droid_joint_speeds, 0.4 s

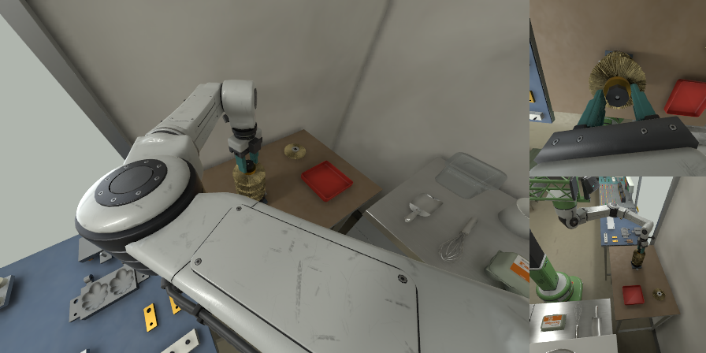R joints -39 83 95 74 -85 -84 124, 891 -10 224, 0 -1 -100, 35 -94 0, 46. Torso joints 582. Base. Head -31 50. Camera 508 155 649, 55 -33 -77, -52 -86 0

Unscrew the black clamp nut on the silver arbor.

[0.00, 0.01, 0.01, 0.00, -0.02, 0.01, 1.25, 0.51, -0.001, 0.000, 0.000, 0.000, 0.00, 0.00]
